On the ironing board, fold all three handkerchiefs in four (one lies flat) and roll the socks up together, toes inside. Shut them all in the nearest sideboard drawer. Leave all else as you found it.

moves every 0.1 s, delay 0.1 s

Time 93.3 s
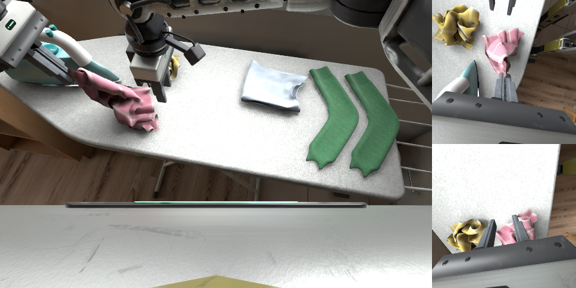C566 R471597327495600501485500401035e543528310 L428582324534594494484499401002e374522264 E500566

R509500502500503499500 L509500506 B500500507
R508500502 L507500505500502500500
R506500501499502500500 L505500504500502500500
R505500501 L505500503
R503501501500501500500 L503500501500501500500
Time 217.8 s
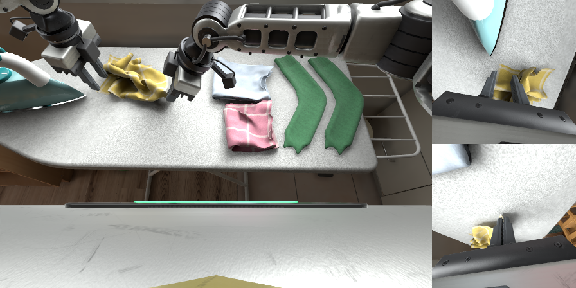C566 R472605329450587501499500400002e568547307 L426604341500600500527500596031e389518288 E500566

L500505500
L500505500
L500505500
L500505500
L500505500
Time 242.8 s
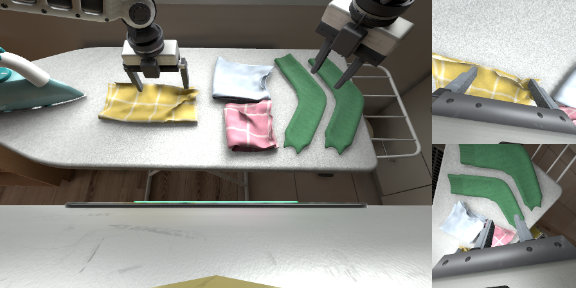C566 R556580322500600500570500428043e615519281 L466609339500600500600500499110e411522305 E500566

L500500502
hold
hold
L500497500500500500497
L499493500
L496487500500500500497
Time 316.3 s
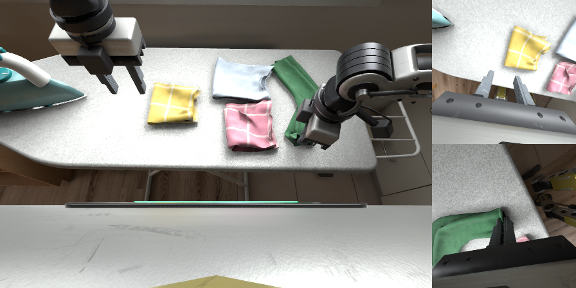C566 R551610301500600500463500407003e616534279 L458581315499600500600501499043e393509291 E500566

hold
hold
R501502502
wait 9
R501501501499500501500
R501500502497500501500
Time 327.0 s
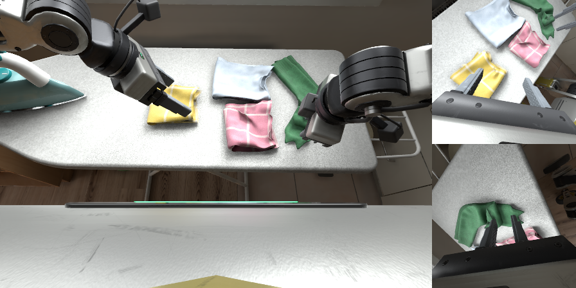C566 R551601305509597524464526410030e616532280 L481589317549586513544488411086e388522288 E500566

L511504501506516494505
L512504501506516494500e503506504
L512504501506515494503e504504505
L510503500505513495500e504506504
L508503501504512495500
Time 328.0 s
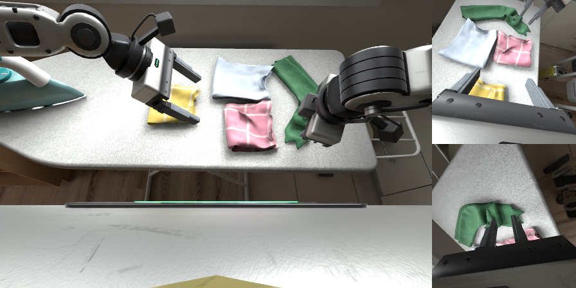C566 R551601305509597524464526410030e616532280 L491592317567574499499500400098e391529290 E500566

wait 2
R499501499499501500500
R498502498497501501503
R497504497495502502500
R496506496493503503500
R495507495491504504500
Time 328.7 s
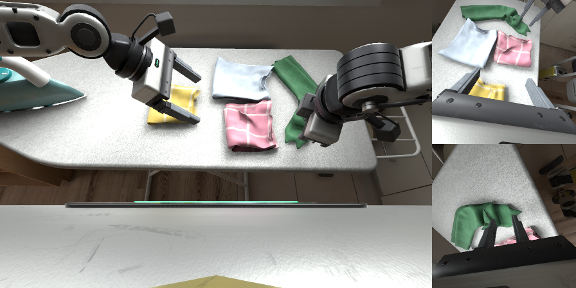C566 R550603304508598519462520410033e615532281 L491592317567574499499500400098e391529290 E500566

R495506495491504504503
R495506495492504504500
R495506495492503504500
R496505496494502503500
R497503498496502502500
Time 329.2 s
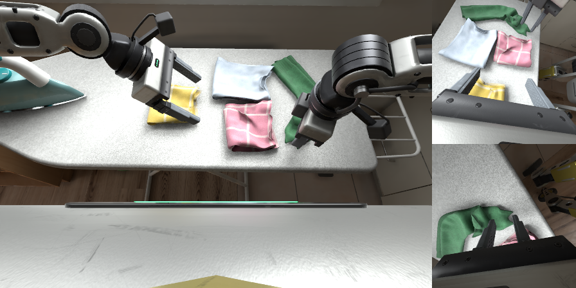C566 R548606302501600503455503411036e615533281 L491592317567574499499500400098e391529290 E500566

hold
R500500500
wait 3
R500501500
R500502500
R500503500
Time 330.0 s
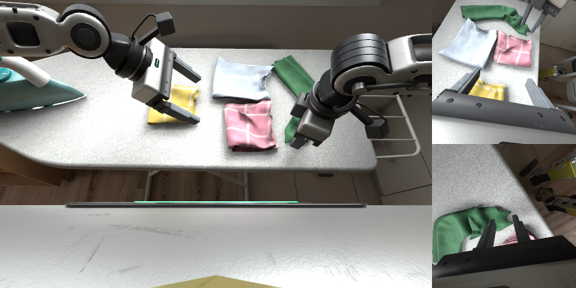C566 R547607301500600501454501411036e614534281 L491592317567574499499500400098e391529290 E500566

R500503500
R500504500
R500505500
R501505500
R501505499
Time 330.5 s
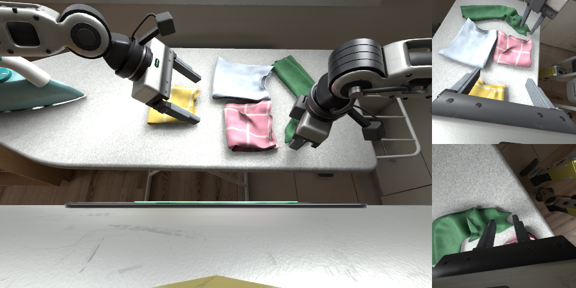C566 R547609301500600501454501411036e614535281 L491592317567574499499500400098e391529290 E500566

R500505499
R500505500
R500504500
R500500500
hold
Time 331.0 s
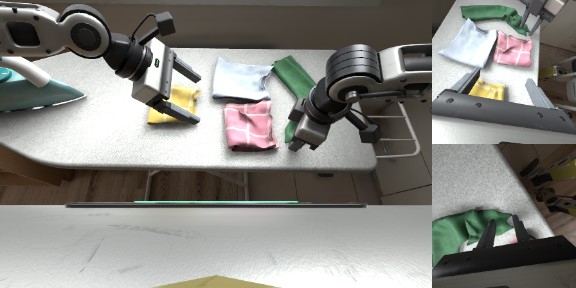C566 R548610301500600501454501411036e614536282 L491592318567574499499500400098e391529291 E500566

hold
hold
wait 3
R500501500
R500503500500500500495
R500504500
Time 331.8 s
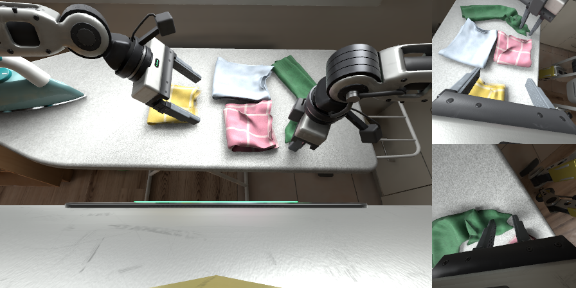C566 R547610301500600501454501411035e614536281 L491592317567574499499500400098e391529290 E500566

hold
hold
R500504499499500500496
R500503499
R500503498499500500497
hold
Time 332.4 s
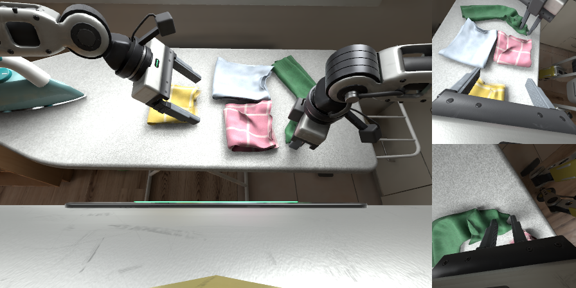C566 R548610302501600501453502412028e614536282 L491592317567574499499500400098e391529290 E500566

R500503498499500501497
hold
R499504498498500500495
hold
R500503498499499500495
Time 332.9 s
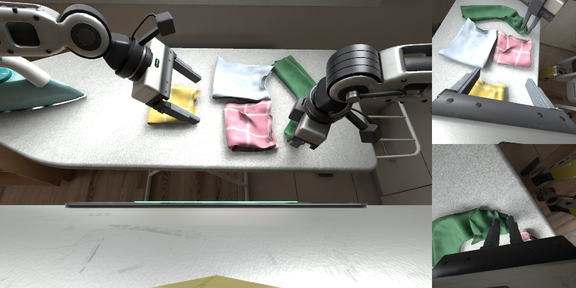C566 R548610302501600501453501412018e614536282 L491592317567574499499500400098e391529290 E500566

hold
R499504498499500501496
hold
R500503498499500501497
hold
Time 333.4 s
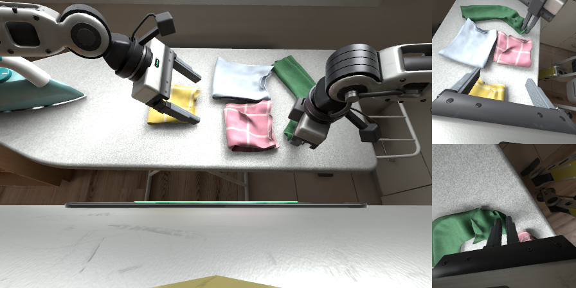C566 R548610302501600501454502411011e614536282 L491592317567574499499500400098e391529290 E500566

R500503497499500500497
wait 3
R499504498
hold
hold
R500503498
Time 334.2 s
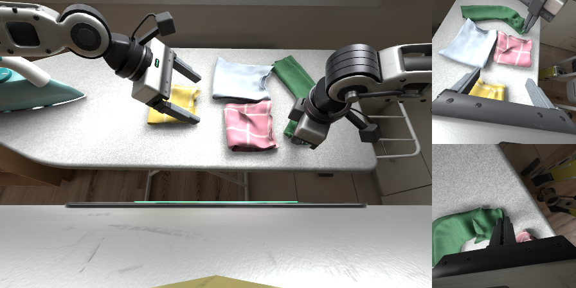C566 R548610302501600501454502411003e614536281 L491592317567574499499500400098e391529290 E500566

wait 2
R500502498498500501500
R500500498496500501500
R501496500495500502500
R501492502494500503500
R502490504492500504500
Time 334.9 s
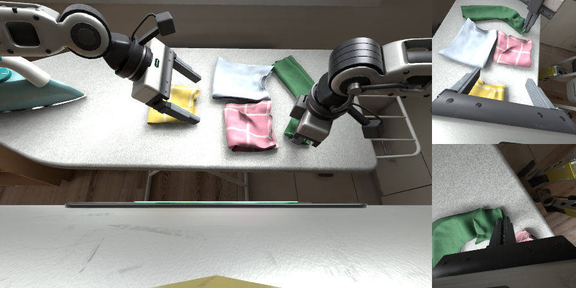C566 R548609302498600496454496412003e614535281 L491592317567574499499500400098e391529290 E500566

R502489505490500505500
R503489506488500506500
R503490507488500506500
R504492508488500506500
R504494508488500506500
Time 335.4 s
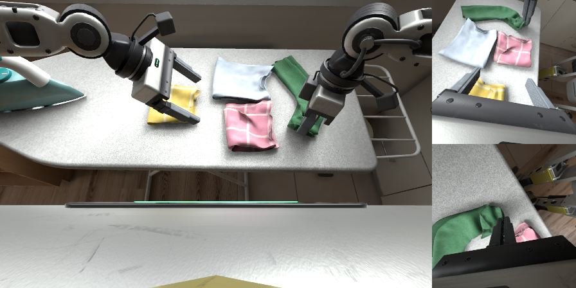C566 R549604305488596477455474415003e615533280 L491592317567574499499500400098e391529290 E500566

R504496508489500506500
R504498509489500506500
R505499509488500506500
R505499510488500506500
R506499510489500506500
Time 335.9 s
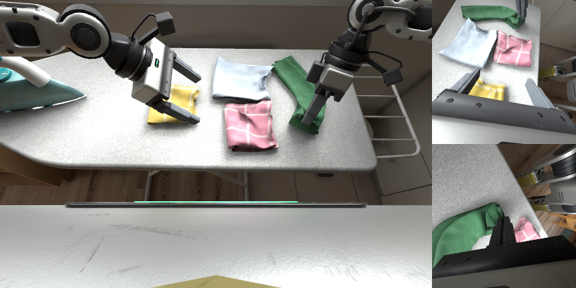C566 R552602309477587456459451423003e613534283 L491592317567574499499500400098e391529290 E500566

R506500510489500506500
R505503509490500505500
R505506509492500504500
R505508508494499503500
R504508507494499502500
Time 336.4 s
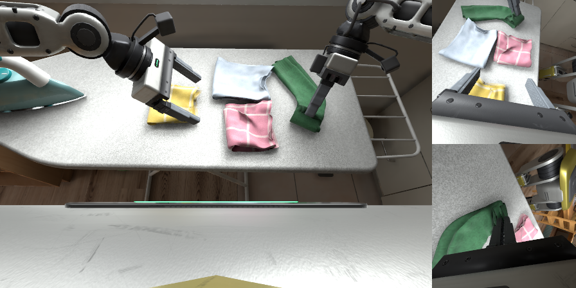C566 R555603315469575442465434433003e608538288 L491592317567574499499500400098e391529290 E500566

R503507505496500502500
R502505503498500501500
R501502501499500500500
hold
hold
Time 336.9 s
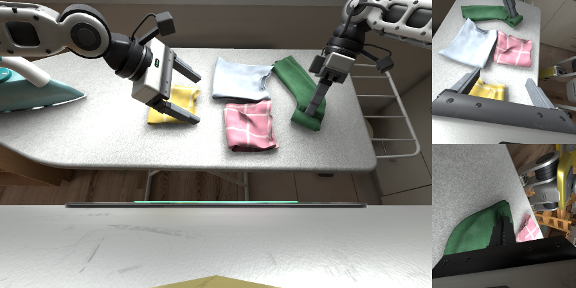C566 R556606316468571438467430437003e604541291 L491592317567574499499500400098e391529290 E500566

hold
R501500501
R502501503
R503502506
R504502508
R504502509
R503503508501501500500
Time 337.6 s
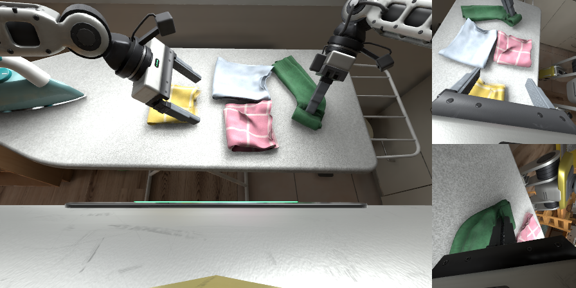C566 R557606319468571438467430437003e603541292 L491592317567574499499500400098e391529290 E500566

R502502506505501498500
R502502503509500496510
R501501501511500495504
R501501501512500494500
R501502501512500494500e511488493
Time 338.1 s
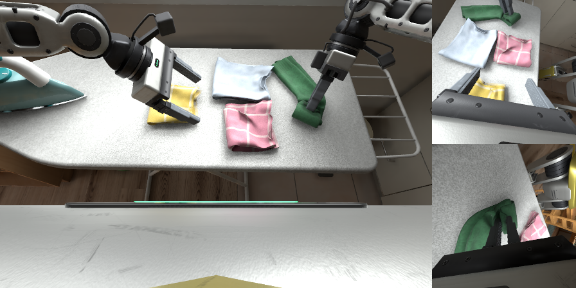C566 R558607321471579446463439430005e605540290 L491592318567574499499500400098e391529291 E500566

R500501501512500494505
R500501501513500494500
R500501501513500494500
R501501501512500493500
R500501501512500493503
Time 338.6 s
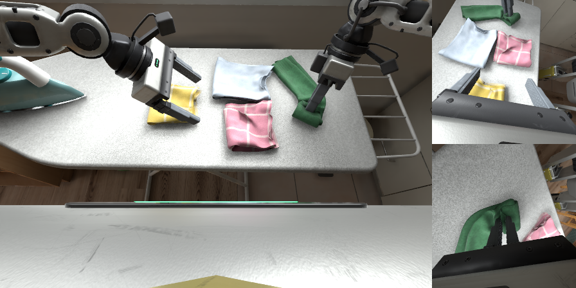C566 R558607322481592466458461418010e610534286 L491592317567574499499500400098e391529290 E500566

R500501500512500494500
R500501500512500494500
R501502501512500494500
R501502501512500494503
R501502500512500494500
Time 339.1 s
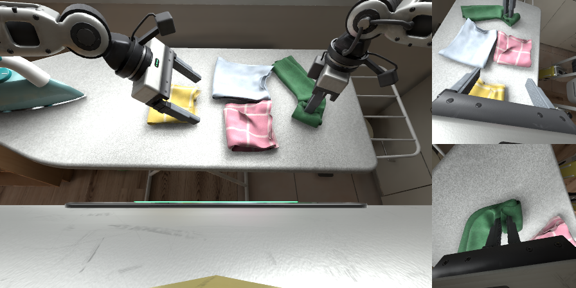C566 R559608322493599487454486412013e614532283 L491592317567574499499500400098e391529290 E500566

R500501500512500494500
R500501500511500494500
R500502500510500495500
R501502500507500497500
R501502500504500498500
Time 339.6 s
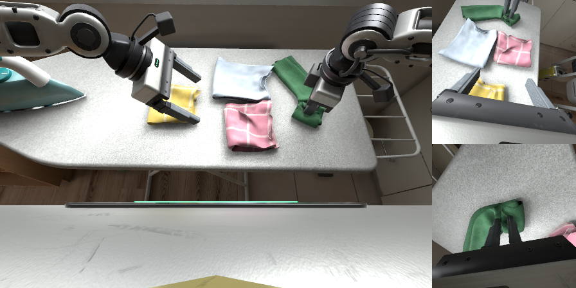C566 R559608322504600509454510412016e615532281 L491592317567574499499500400098e391529290 E500566

hold
hold
hold
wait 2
R501502500500501499503
R501500500
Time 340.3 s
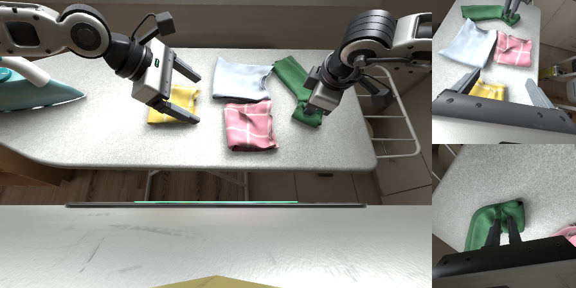C566 R559608322506599513454514412016e615532281 L491592317567574499499500400098e391529290 E500566

R501498500500500499500
R500496499
R500493500501500499500
R500492500501500499503
R500492500501500499500
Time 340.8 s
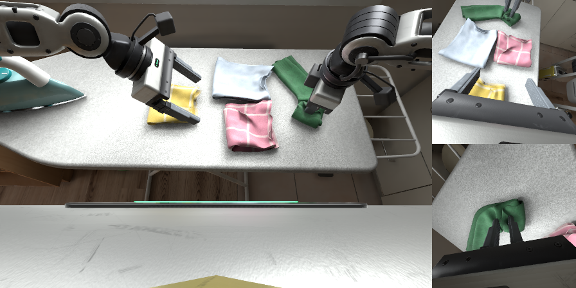C566 R559605322507599514454516413022e615531281 L491592317567574499499500400098e391529290 E500566

R500493500
R500495500
R500497500500500499500
hold
hold
